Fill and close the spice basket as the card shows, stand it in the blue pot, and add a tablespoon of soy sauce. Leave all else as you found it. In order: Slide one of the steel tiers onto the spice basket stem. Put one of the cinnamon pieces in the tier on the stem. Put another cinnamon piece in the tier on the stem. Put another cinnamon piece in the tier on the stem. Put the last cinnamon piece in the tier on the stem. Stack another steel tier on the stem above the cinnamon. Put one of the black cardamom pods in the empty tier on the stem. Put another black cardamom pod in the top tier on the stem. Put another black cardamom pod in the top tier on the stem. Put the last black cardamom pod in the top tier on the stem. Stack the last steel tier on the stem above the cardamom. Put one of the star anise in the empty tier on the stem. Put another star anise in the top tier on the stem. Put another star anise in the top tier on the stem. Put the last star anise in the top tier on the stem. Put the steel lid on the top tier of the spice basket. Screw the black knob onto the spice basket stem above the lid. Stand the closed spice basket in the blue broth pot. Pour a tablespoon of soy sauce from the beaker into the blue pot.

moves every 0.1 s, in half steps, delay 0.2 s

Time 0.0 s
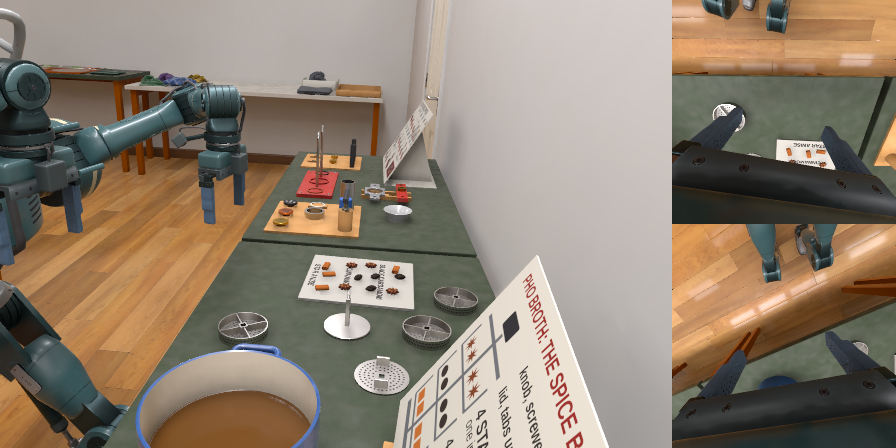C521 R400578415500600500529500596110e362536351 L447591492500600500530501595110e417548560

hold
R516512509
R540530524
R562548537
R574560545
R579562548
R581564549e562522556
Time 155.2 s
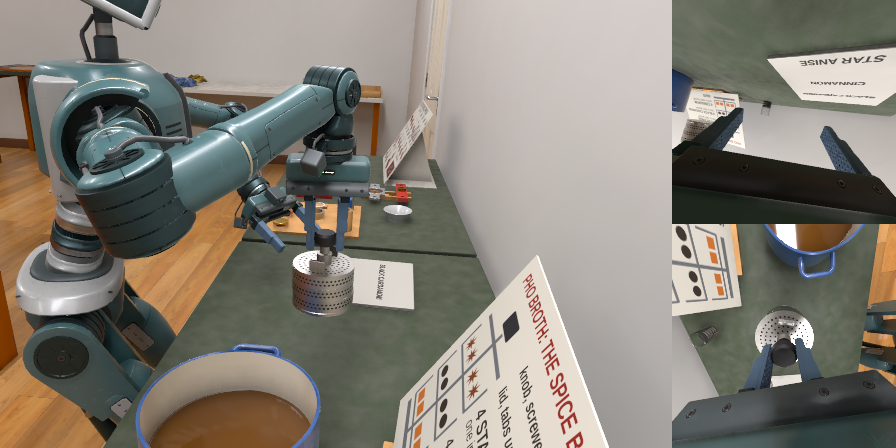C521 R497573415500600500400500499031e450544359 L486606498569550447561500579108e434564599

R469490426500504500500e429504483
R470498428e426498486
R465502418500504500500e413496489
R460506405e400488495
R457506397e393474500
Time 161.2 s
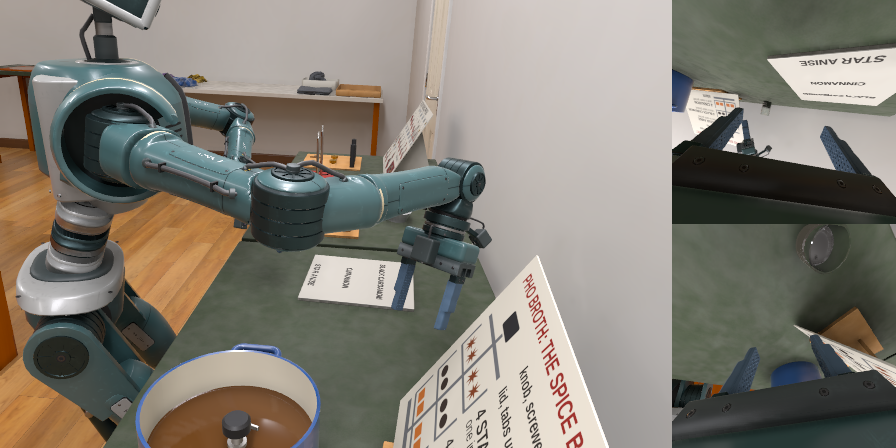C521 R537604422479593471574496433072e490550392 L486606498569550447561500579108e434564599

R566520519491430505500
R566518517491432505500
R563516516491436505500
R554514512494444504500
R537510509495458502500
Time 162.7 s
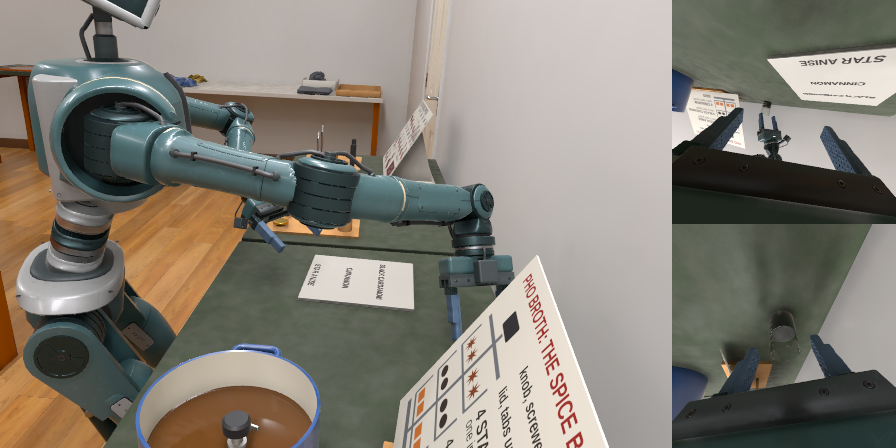C521 R564618425510588454598500521072e498553409 L486606498569550447561500579108e434564599

R503532482
R502518490
hold
hold
R499500502500500500466
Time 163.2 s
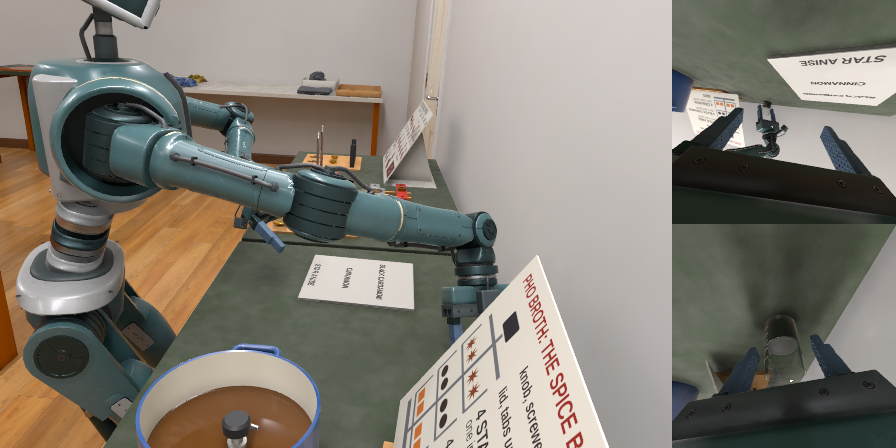C521 R565625421510588454598499521072e497556409 L486606498569550447561500579108e434563599

hold
hold
hold
hold
hold
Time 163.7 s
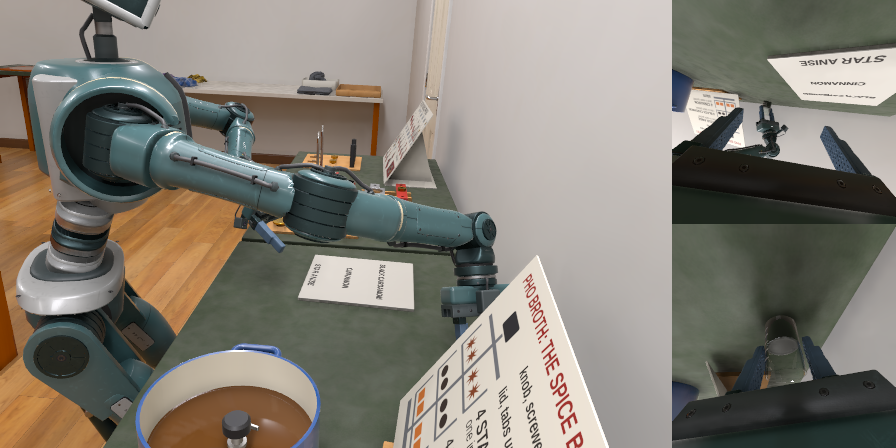C521 R565625421510588453598500521046e497556409 L486606498569550447561500579108e434564599

hold
hold
R500470500
R496438498500498500500
R483420495500490500500
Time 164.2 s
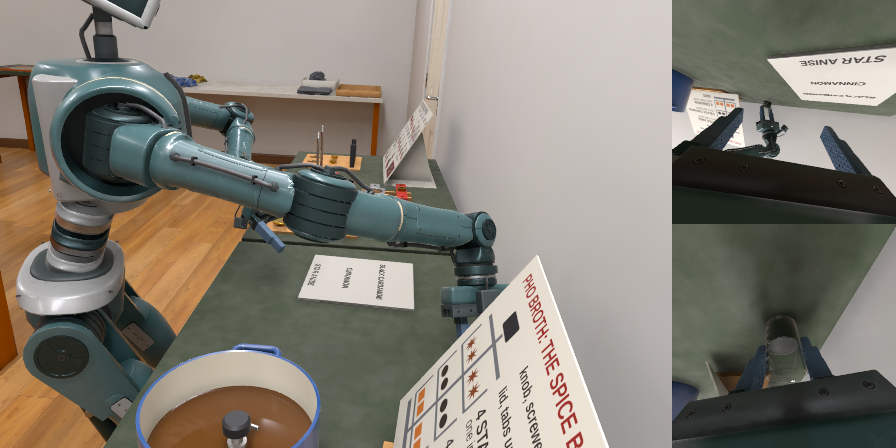C521 R565623421510588453598500521046e497555409 L486606498569550447561500579108e434564599

R465422491500482500500
R446432488500476500500
R435442483500472500500
R431448477499470502500
R429452472499472502500
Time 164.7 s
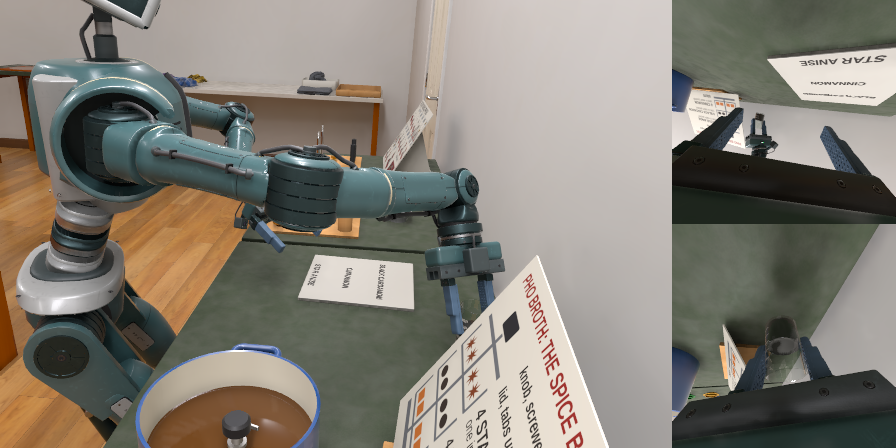C521 R553604418519588456593499538046e490546391 L486606498569550447561500579108e434564599

R430456466500476500500
R430460461500478500500
R430464455499480502500
R430466451499482502500
R431466449499484502500
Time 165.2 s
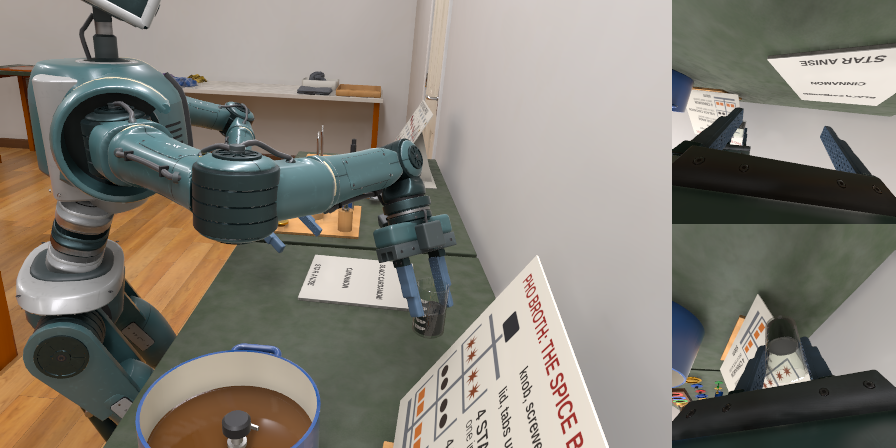C521 R534593409528588461581499558046e472543371 L486606498569550447561500579108e434563599

R431468449499482502500
R431472449499482502500
R429476446500482500500
R430480444500480500500e383522468
R431484442499478502500e378528474
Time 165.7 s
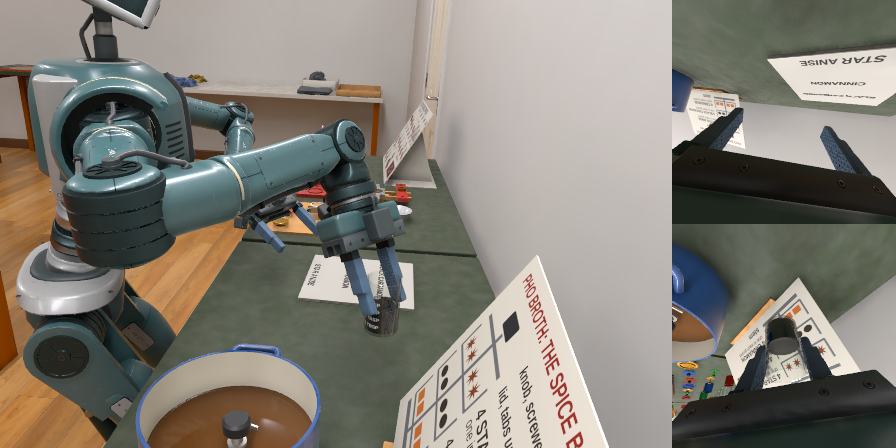C521 R516585395534588467570499571046e447544358 L486606498569550447561500579108e434563599

R432492441499476502500e371532486
R433498439499474502500
R435502438499474502500
R435508438499474502500e370528525
R436514436499472502500e378532537
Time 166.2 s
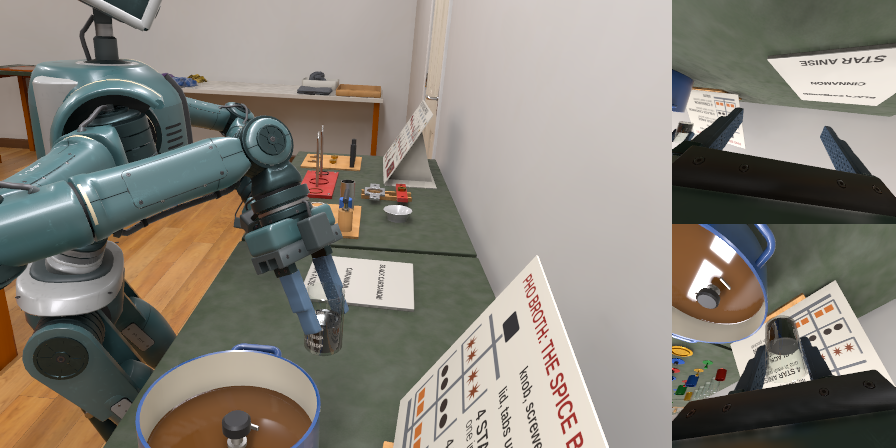C521 R498584380541588476552499585046e412552356 L486606498569550447561500579108e434564599

R440518437499472502500e391526543
R452518449499476502500e419516537
R467512464499482502500e450512526
R483506480
R494502493
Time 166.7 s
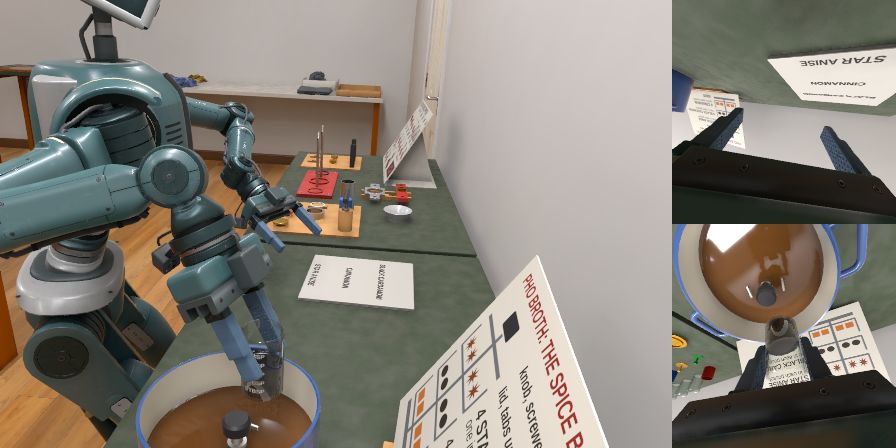C521 R484588366545588485532499595046e387558365 L486606498569550447561500579108e434564599

R500500500500500500500
hold
hold
R497504503505500513500
R491508505509500525500
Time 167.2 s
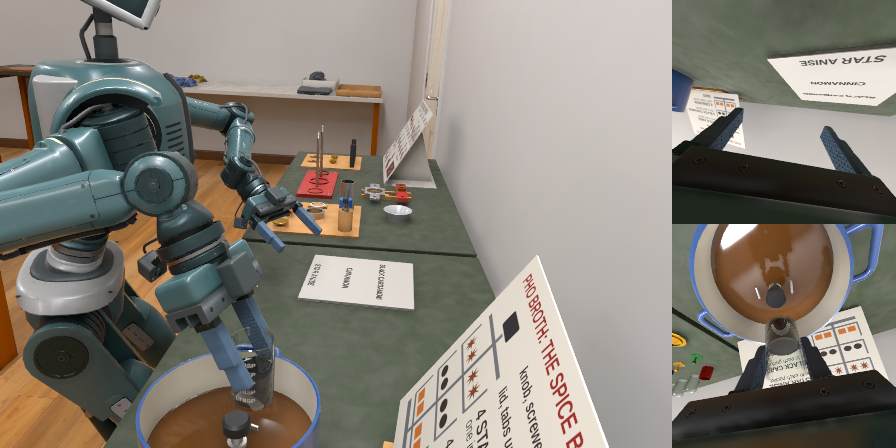C521 R484588365545588486531500595046e386558366 L486606498569550447561500579108e434564599

R490510504511500531500
R490510502511500531500
R492508503511500531500
R491506505510500533500e548482479
R491506505510500533500
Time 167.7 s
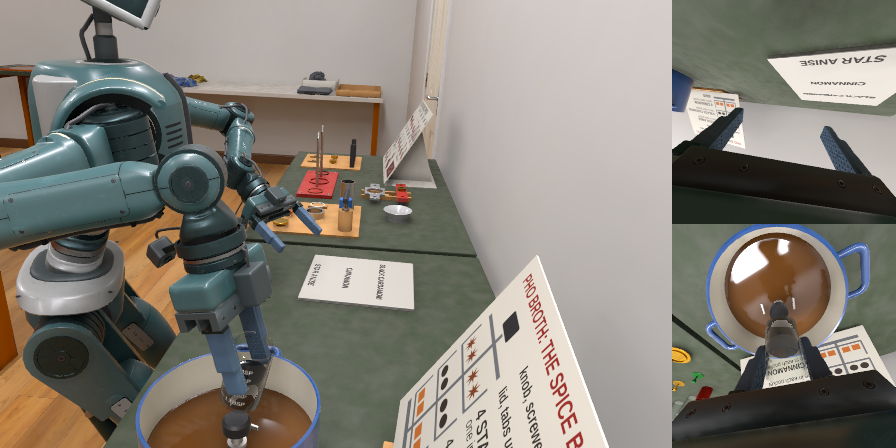C521 R481591365520598495531499595046e397550360 L486606498569550447561500579108e434564599

R492504503511500531500
R492502503509500530500e547470487
R494502504509500530500e548462490 Le498500499
R494502504510500533500e551462491
R495502502510500533500e553462494
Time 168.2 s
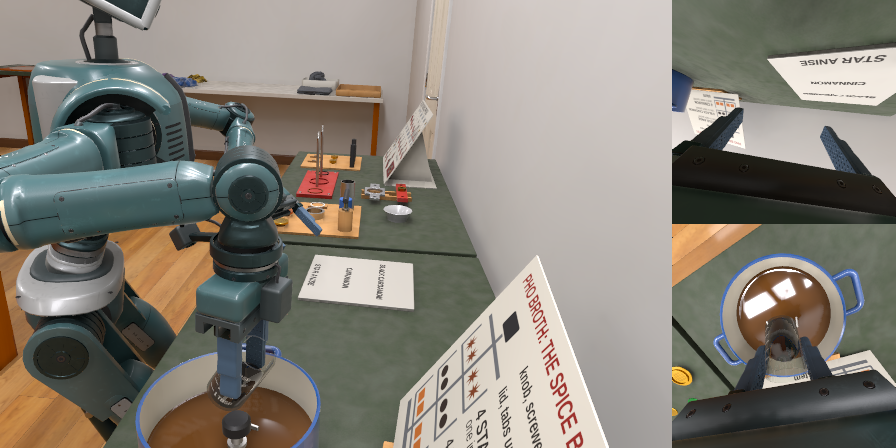C521 R479592366491600503531499595046e410543356 L486606498569550447561500579108e434564599

R497502503511500531500
R497504503511500531500e551478498
R497504503509500530500e552476500
R497504501509500530500e556482502
R497504501509500530500e553490503
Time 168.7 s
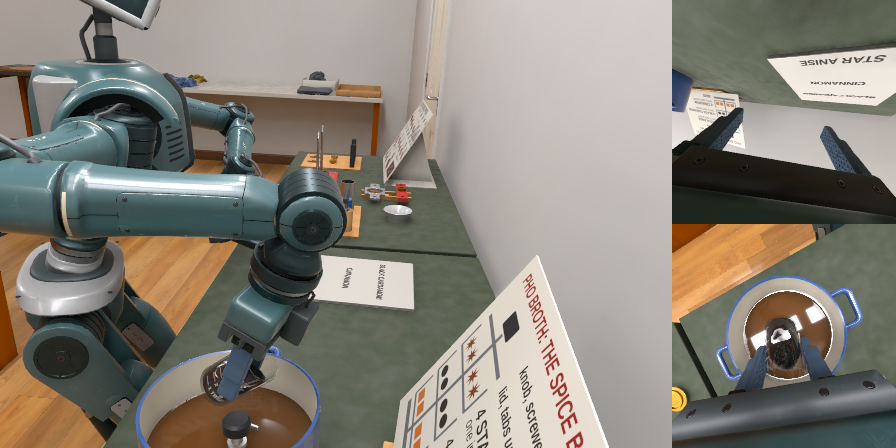C521 R478593367462592513531499595046e424536355 L486606498569550447561500579108e434564599

R497506501511500531500
R497504501511502531500
R500502500510500528500e549500508
R500500500506500518500
hold
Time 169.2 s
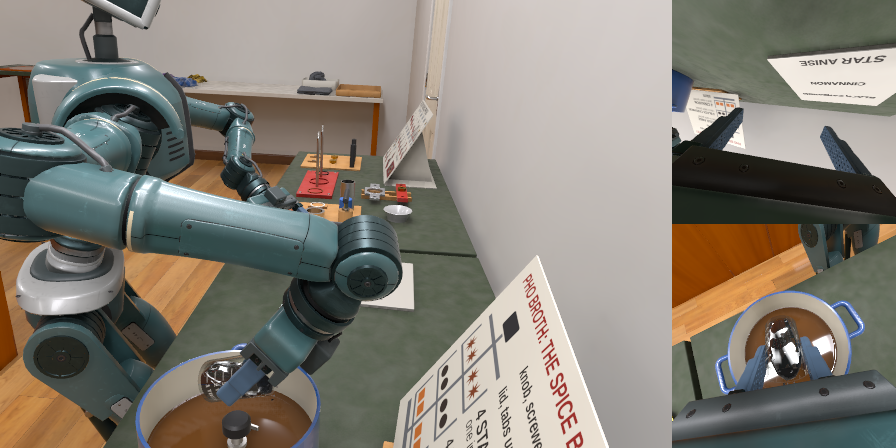C521 R477594367439576521531499595046e438536356 L486606498569550447561500579108e434564599

hold
R500500500
hold
hold
hold
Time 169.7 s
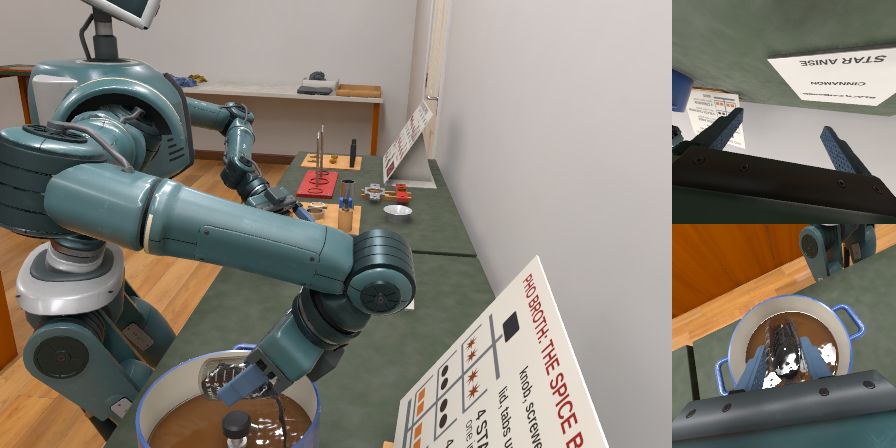C521 R477594367437574521531499595045e439535357 L486606498569550447561500579108e434564599

hold
hold
hold
hold
R500500500498500499500
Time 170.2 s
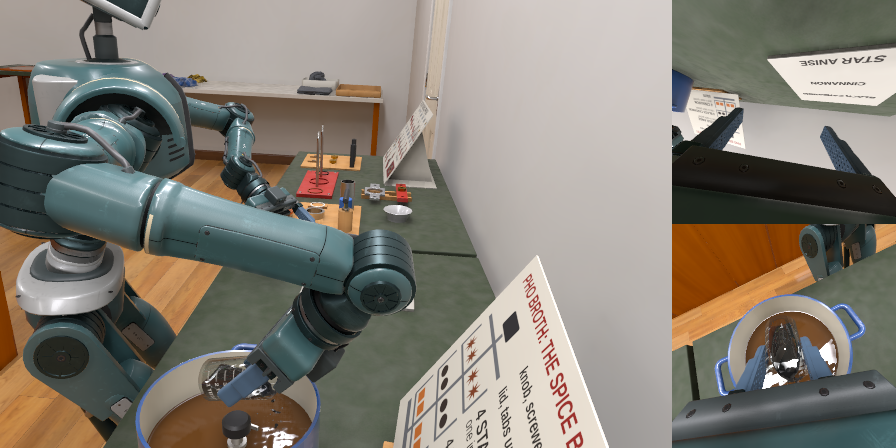C521 R477594367437574521531499595045e439535357 L486606498569550447561500579108e434564599

R500498500495500487500
R500496500490500472500
R501494498489500465500
R501494498489498465500
R503494499491498466500
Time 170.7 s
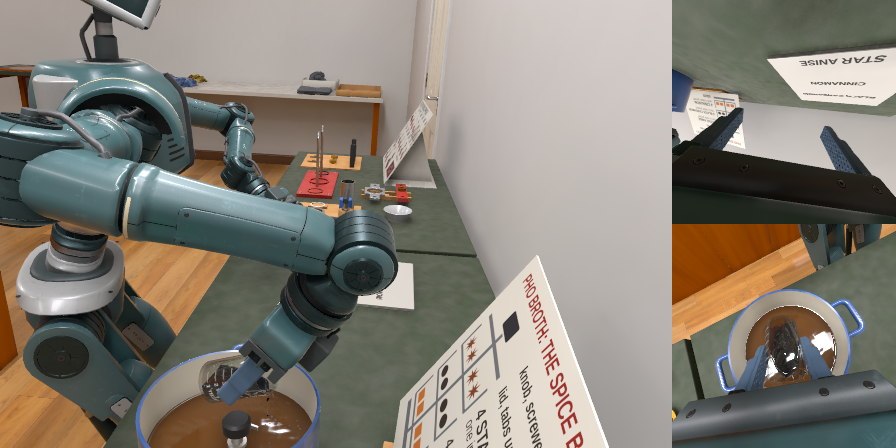C521 R477593367450585517531500595045e431531356 L486606498569550447561500579108e434564599

R505494498489500465500
R505494498489500465500
R505494498488500467500
R506496496490500467500e439502506
R506496496491500466500
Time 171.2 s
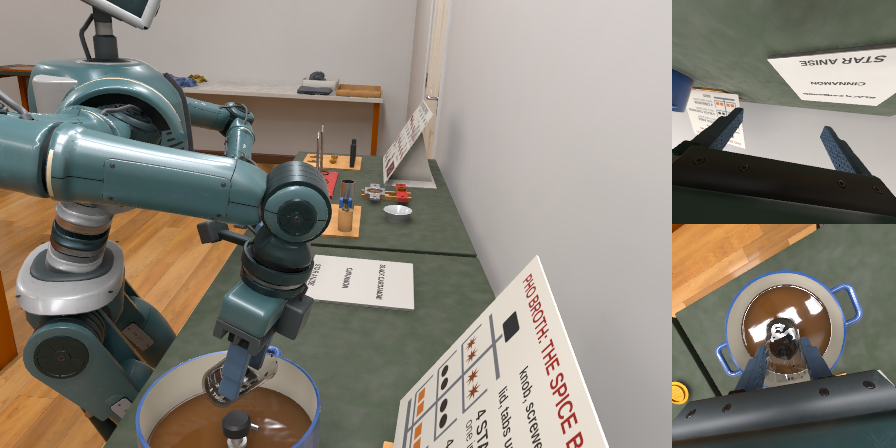C521 R478592367480598507531500595045e415526357 L486606498569550447561500579108e434564599

R506496496489500465500
R508496497488500467500
R510494498488500467500
R510492496489500465500e443514517
R509490495489500465500e442520519
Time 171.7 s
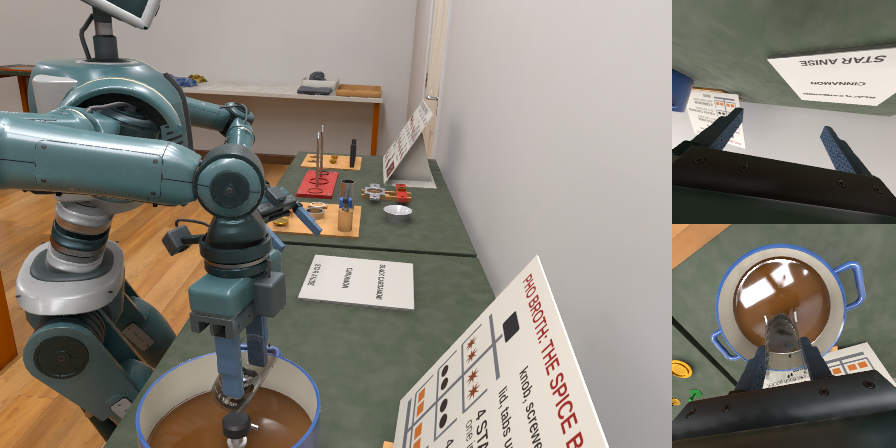C521 R480591366512599497531499595045e400527360 L486606498569550447561500579108e434564599

R509490495488498467500
R510488496488498467500
R510486496490500467500
R505490498493500480500
hold
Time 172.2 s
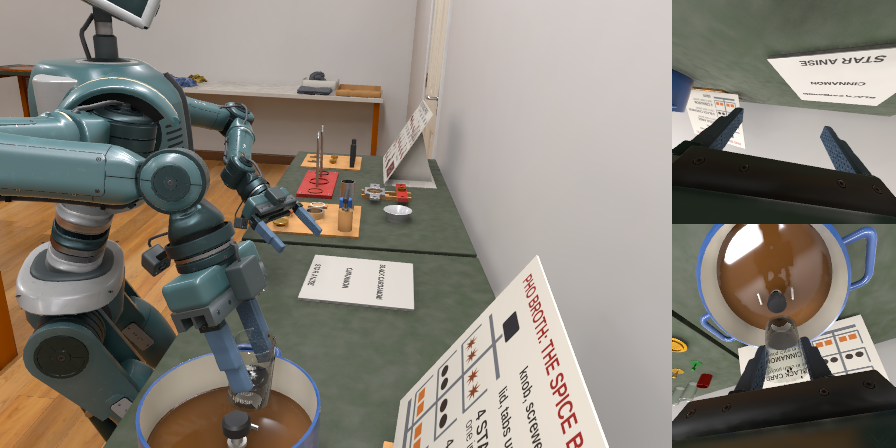C521 R483588365543589487530499595045e385532366 L486606498569550447561500579108e434564599

hold
hold
R500500500
hold
hold
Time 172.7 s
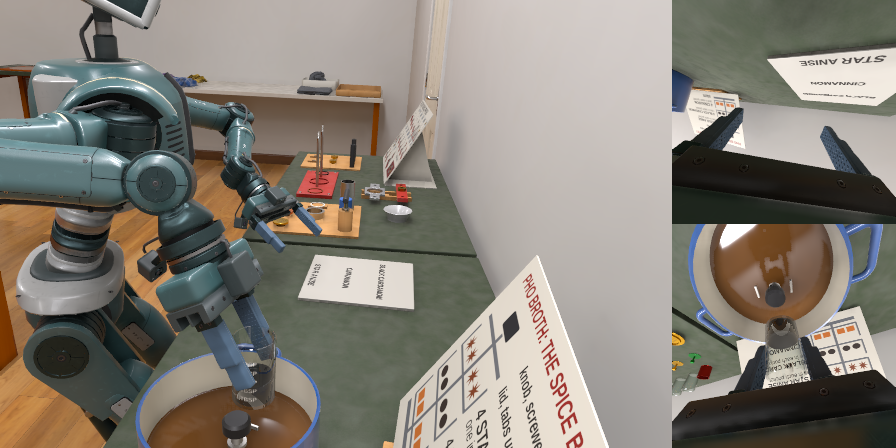C521 R484588365546588486530499595045e384533367 L486606498569550447561500579108e434564599

R520492519500508500500
R542484540501516498500
R555480554500520500500e579494462
R560478558501522498500e599504462
R561478561501522498500e610504466
